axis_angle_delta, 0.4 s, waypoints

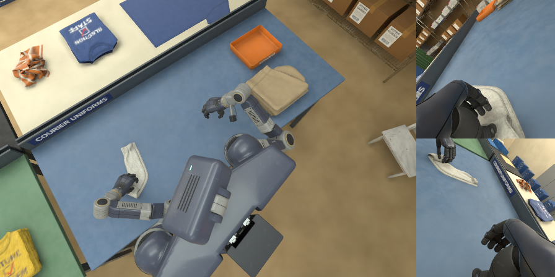R 333 -346 973, 0 0 -100, 79 61 0, 44, tips 15 17 124, 21 76 125, 4 76 125, -13 77 122, -28 79 109. L 425 171 833, 6 -10 -99, -36 93 -11, 22, tips 15 -28 125, 21 -65 126, 4 -65 125, -13 -66 122, -28 -68 109. Base. Camera 17 27 2016, 23 -24 -94, -74 -67 -1

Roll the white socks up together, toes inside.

right position: 0.0 0.0 0.0; gripper: 4.4; thumb: 0.0 0.0 0.0; index: 0.0 0.0 0.0; middle: 0.0 0.0 0.0; ring: 0.0 0.0 0.0; little: 0.0 0.0 0.0
left position: -0.8 2.2 0.9; rotation: -0.75 -0.66 0.01 1.1; gripper: 2.7; thumb: 0.0 0.3 0.0; index: 0.0 -0.3 0.0; middle: 0.0 -0.3 0.0; ring: 0.0 -0.3 0.0; little: 0.0 -0.3 0.0
base: 0.0 0.0 0.0
